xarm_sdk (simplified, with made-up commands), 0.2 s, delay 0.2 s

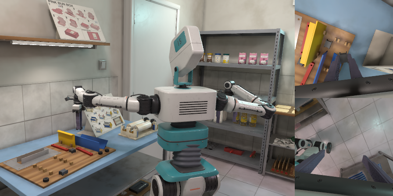R 220 -439 172, 0 0 -100, 0 -100 0, 128. L 506 562 110, 1 0 -100, 94 -35 0, 25. Base. Camera -1148 631 635, 93 -32 -19, -32 -95 3
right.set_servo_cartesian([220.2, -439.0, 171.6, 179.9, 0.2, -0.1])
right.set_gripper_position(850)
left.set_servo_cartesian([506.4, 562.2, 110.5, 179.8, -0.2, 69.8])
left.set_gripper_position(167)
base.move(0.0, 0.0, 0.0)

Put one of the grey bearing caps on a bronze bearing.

right.set_servo_cartesian([220.1, -439.2, 171.5, 180.0, 0.2, -0.1])
left.set_servo_cartesian([513.2, 480.3, 127.8, 180.0, -0.1, 62.5])
left.set_gripper_position(3)
base.move(0.3, -0.1, 0.0)
